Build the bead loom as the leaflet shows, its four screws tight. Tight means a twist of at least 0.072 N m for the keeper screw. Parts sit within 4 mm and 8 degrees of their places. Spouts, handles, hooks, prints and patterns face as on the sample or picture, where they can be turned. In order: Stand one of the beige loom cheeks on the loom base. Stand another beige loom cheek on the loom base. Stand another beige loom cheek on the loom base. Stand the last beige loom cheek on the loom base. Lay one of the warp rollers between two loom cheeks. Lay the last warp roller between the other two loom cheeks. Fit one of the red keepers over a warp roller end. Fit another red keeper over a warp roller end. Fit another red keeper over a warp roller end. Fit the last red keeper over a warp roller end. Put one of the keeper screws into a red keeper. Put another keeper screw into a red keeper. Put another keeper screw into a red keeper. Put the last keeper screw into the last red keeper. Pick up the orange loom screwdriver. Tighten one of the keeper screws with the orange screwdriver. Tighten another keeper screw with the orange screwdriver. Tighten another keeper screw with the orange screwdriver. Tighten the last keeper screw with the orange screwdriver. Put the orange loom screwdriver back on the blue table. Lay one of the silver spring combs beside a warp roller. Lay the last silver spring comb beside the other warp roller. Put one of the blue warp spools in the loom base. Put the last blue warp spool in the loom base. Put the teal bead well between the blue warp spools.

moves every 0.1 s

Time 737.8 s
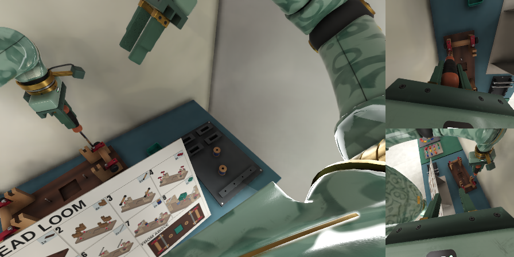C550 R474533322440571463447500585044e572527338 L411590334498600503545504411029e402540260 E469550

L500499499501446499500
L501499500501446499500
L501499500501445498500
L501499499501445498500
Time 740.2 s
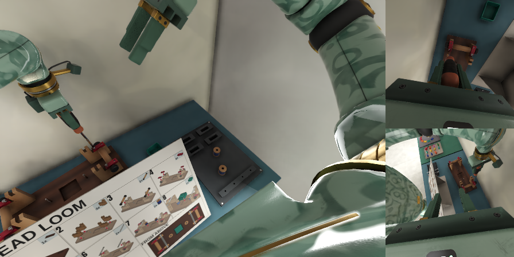C550 R474533322440571463447500585044e572527338 L411592334498600503561504421029e402540260 E469550

L500502500499555501500
L500502500499556501500
L501502499499556502500
L500502499499552501500
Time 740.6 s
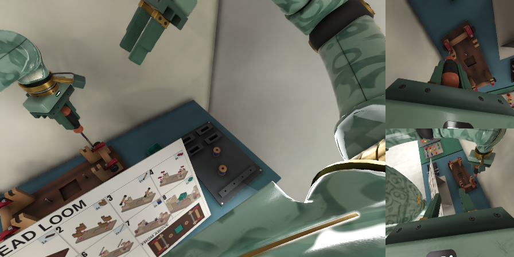C550 R474533322440571463447500585044e572527338 L411592334498600503488503401029e403543260 E469550

L500502499499534501500
L500502500500514500500
hold
hold
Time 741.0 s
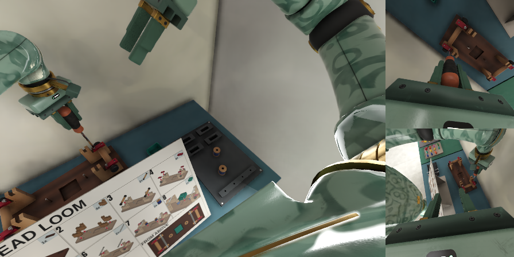C550 R474533322440571463447500585044e572528338 L411592334498600503459502409029e403544260 E469550

L500499499
L500496499500497500500
L500495499500479499500
L500496499501459499500
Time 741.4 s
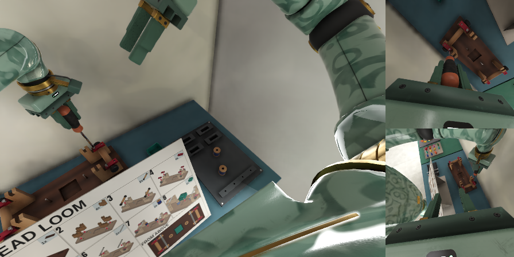C550 R474533322440571463447500585044e572527338 L411591334498600503478503402029e403544260 E469550

L500498499501448498500
L500499499501446498500
L499499500501446498500e498489500
L500499500501446499500
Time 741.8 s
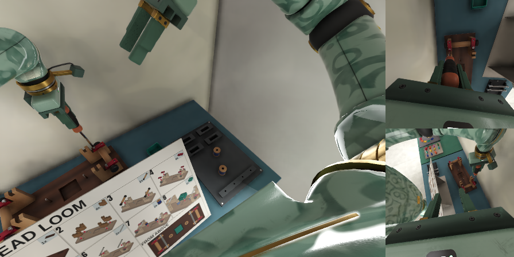C550 R474533322440571463447500585044e572527338 L411591334498600503544504410029e402540260 E469550

L500499499501445499500
L501499499501445498500
L501499499501446498500
L501499499501446498500
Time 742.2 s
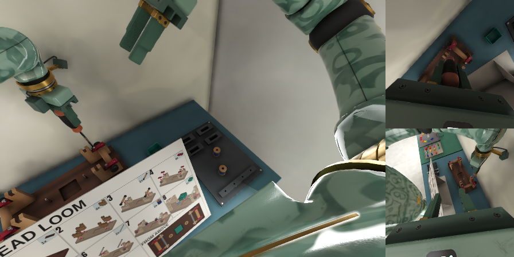C550 R474533322440571463447500585044e572527338 L411591333498600503597502477029e402537260 E469550

L500499499501446499500
L500499500501445499500
L501499500502445499500
L501499500502446498500e500487501
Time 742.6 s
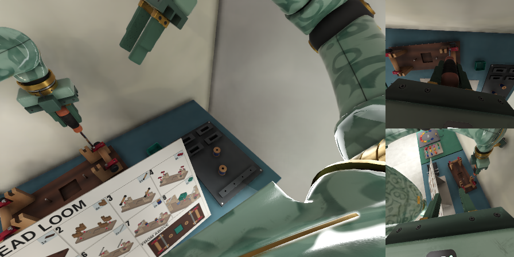C550 R474533322440571463447500585044e572527338 L412591334498600504585500553029e402533260 E469550

L500499499501446498500
L500499499501449498500
L500503499501467499500
L500506499500491500500
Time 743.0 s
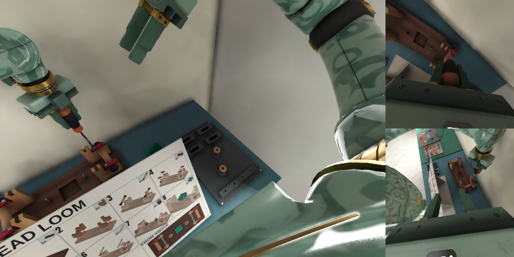C550 R474533322440571463447500585044e572527338 L411591334498600504542498591029e402529260 E469550

L500505499500520501500
L500502499499542502500
L500502499499553502500
L500502500498555501500
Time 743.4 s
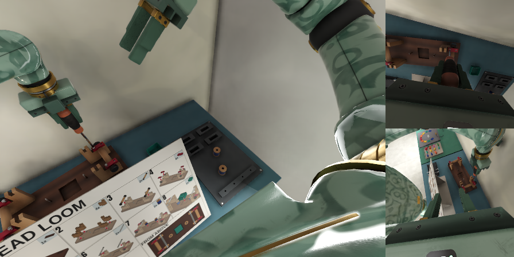C550 R474533322440571463447500585044e572527338 L411592334498600504585500553029e402532260 E469550

L500502500498555501500
L500502500499556502500
L500502499499556502500
L500502499499556501500
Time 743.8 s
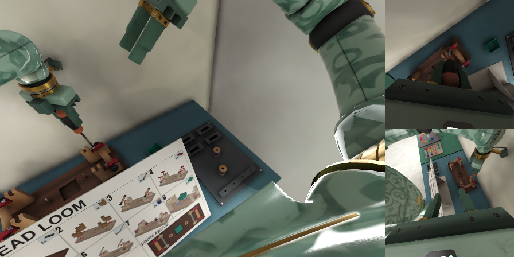C550 R474533322440571463447500585044e572527338 L411592334497600504599503488029e402536260 E469550

L499502499498556501500
L500502500498556501500e502507500
L500502500499556502500
L500502499499555502500
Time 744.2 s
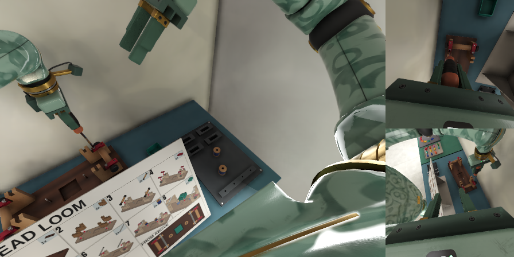C550 R474533322440571463447500585044e572527338 L411592334498600504553504415029e402539260 E469550

L500502499499555502500
L500502500498556501500
L500502500498556502500
L500502499499552502500
